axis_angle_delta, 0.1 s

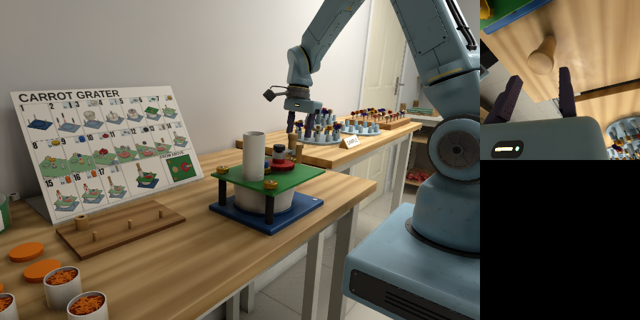R 495 -90 156, 2 17 -99, 99 -16 0, 55. Camera -3 691 328, 64 -72 -28, -75 -67 2

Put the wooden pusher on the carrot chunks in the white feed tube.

position: -0.3 0.3 -1.2
